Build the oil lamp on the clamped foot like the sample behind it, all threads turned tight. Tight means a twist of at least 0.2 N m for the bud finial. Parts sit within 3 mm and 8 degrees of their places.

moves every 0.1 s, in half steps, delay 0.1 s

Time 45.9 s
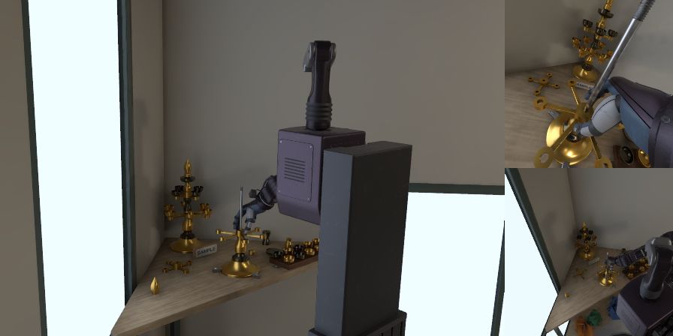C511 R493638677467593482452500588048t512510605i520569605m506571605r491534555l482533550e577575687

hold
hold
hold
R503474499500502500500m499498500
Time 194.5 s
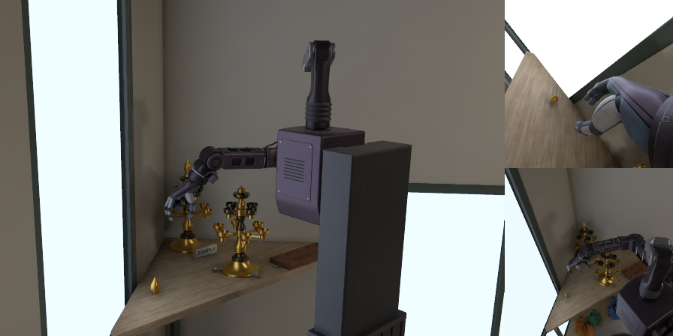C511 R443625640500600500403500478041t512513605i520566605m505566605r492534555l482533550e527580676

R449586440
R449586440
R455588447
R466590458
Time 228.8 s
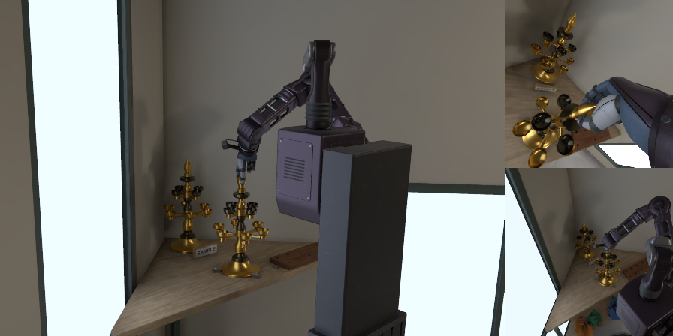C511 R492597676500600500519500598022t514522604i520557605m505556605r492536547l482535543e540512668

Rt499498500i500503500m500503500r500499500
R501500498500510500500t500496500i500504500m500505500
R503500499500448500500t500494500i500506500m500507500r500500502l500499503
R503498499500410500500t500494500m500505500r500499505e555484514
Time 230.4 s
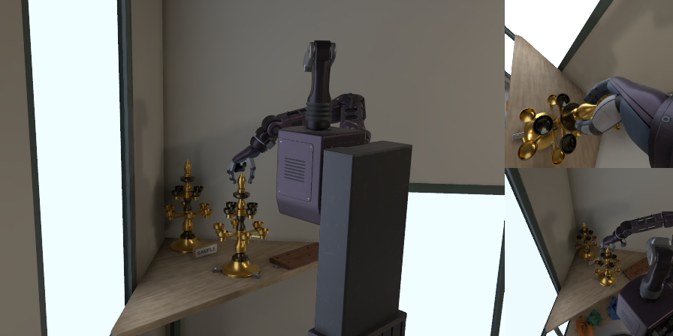C511 R492596676500600500401500486038t513514604i520564605m506565605r492534556l482533550e580543687

R501500498500392500500
R498500495500384500500t500504500i500495500m500495500
R496500494500382500500t500504500i500495500m500495500
R498498495499418502500t500504500i500495500m500499500e440510503
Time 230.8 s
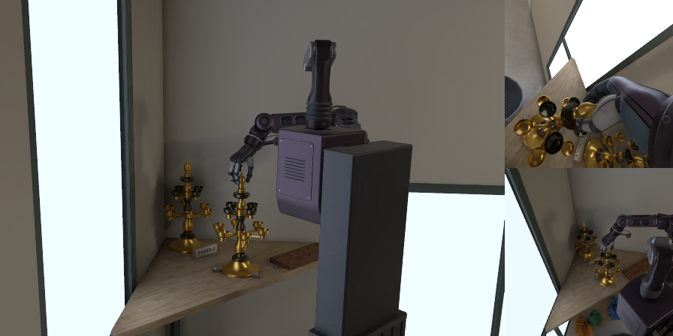C511 R492597677500600500443501418026t513520604i520558605m505559605r492534556l482533550e568551689

R500498496499474502500t500504500m500501500
R502498496502536501500t500505499i500499499m500498499r500500499
R503500497503582499500t500512497i499495498m500494498r500500498l500500498e565480494
R502500496503606499500t502516495i499493498m499492497r500500497l501500498
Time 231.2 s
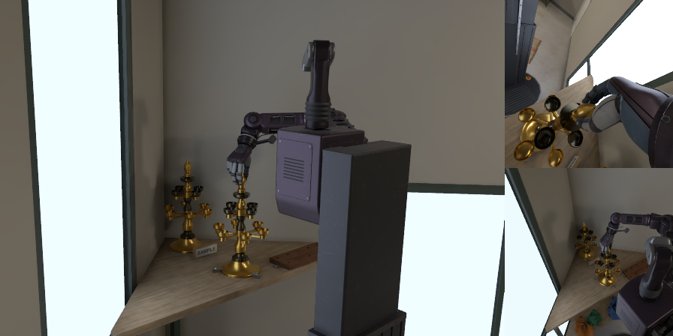C511 R492597677500600501435501424023t512521604i520557605m506558605r492534555l482533549e571549689

R499498497500612500500t502514496
R499498497499608502500t503515496i499492498m499491497r500500498l501500498
R499498497501602503500m500491497r500500498
R500498496499598502500r500500498l500500498
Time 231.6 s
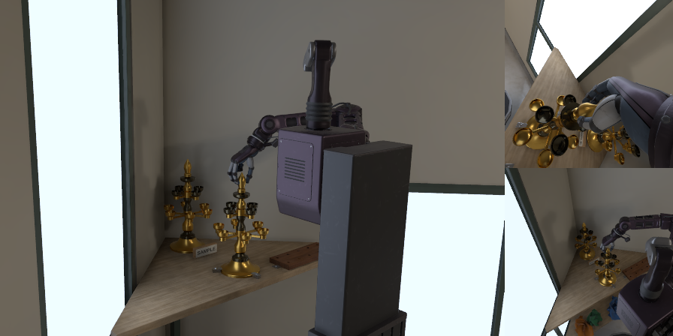C511 R492597676501600501401501486022t513523604i520556605m505557605r492534552l483533547e580543687

R500498496499602502500r500500498l500500498e490488498
R499498497500608500500
R499498497502616501500r500500498l500500498
R499498497502618501500e414454495
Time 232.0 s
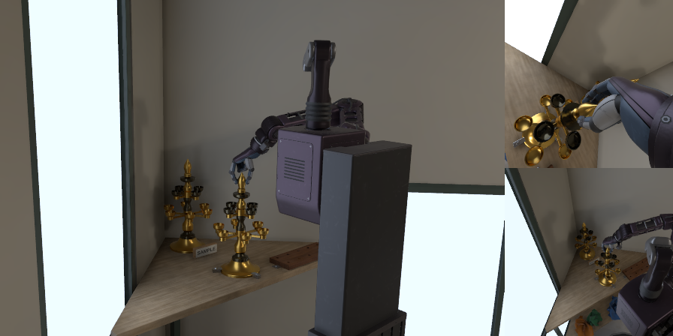C511 R492597676501600500411501545022t513523604i520556605m505557605r492534550l482533545e575540687

R499498497501618503500e391416475
R501498498502620501500i498491498r500501499l500501499e375390451
R501496498501620498500e369388429
R501496498501620498500t501512496i499493498m500493497e374400413
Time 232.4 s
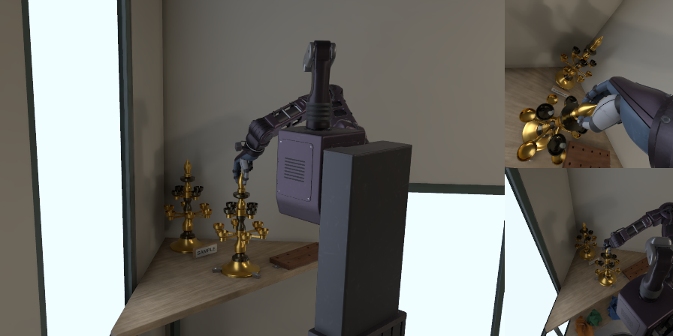C511 R492597676500600500470500595022t513523604i520556605m505557605r492534548l482534543e552522679

R503496499503620499500t500505499i500497499m500497499e379416400
R503496499502618501500t500499500i500501500m500501500r500499501l500499500e398448412
R502496496502584501500t500498500i500503500m500503500
R502496496502540501500t501497500i500505500m500506500
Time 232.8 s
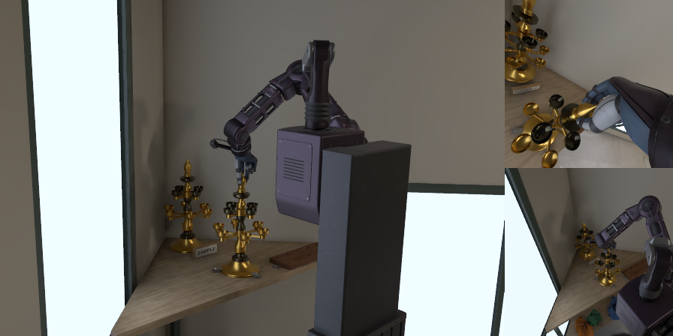C511 R492597676500600500546500589025t512520604i520557605m505557605r492534549l482534543e533511663

R503500499t500494500i500506500m500506500r500500502l501499502
R501500498t500495500r500500503l500500504
Rr500499503l500500503
Rr500500502l500499502
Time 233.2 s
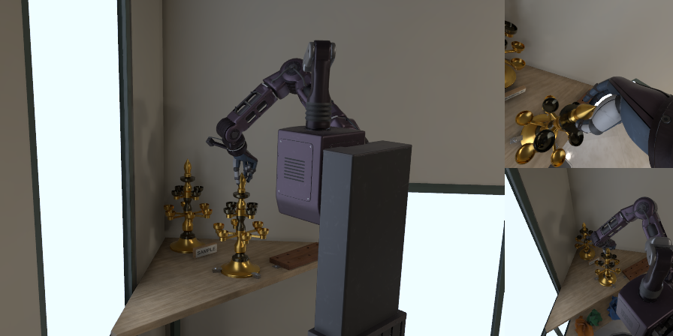C511 R493597677500600501555499584036t513515604i520564605m505564605r492533551l482533546e532511663

Rr500500502l500500501
Rl500500502
R499500497r500500502
Rr499501502l500500502
Ri499500500
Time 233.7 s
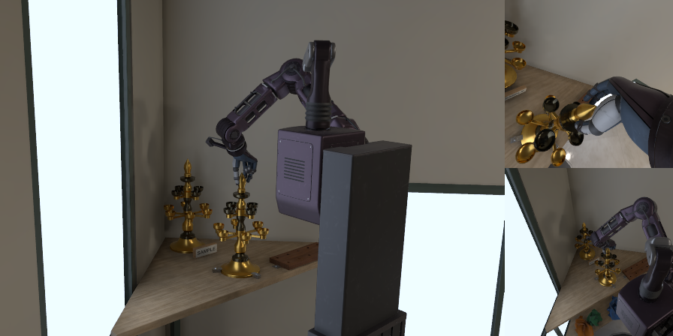C511 R492597676500600501554499584037t513515604i520564605m505564605r491534555l482533550e532511663

hold
hold
R500500496500486500500t500503500i500499500m500499500
R499500497500468500500t501510498i500495499m500496499r500500499l501500499
R499500497500434500500t500505500i500498500m500498500r501500500l501500500
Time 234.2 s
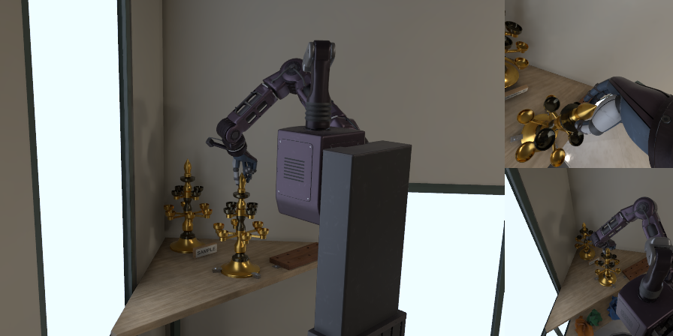C511 R492597676500600501542499591029t513520603i520561605m505562604r491534555l482533549e533511663

R501500498500404500500t500498501i500500501m500500501e558484517
R502500496498386499500t499495501i500502501m500501501r500500501l500500501e586502542
R502500496498382499500i500501500e614538571
R500500496500382500500t500499500e633582592
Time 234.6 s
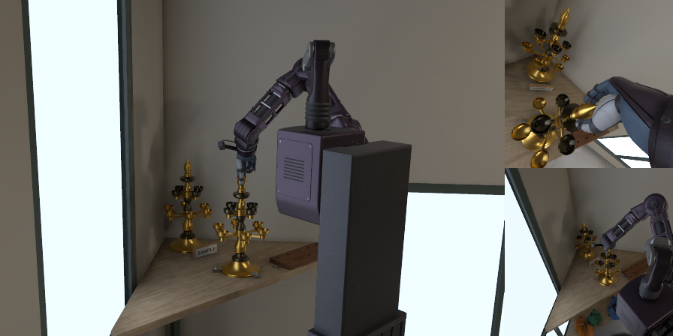C511 R492597676500600500468500595035t512516605i520563606m505563605r492534556l482533550e548512671

R499500497500384500500e640608586
R498500499500382500500e637620567
R500500500500384500500
R500498500499392502500
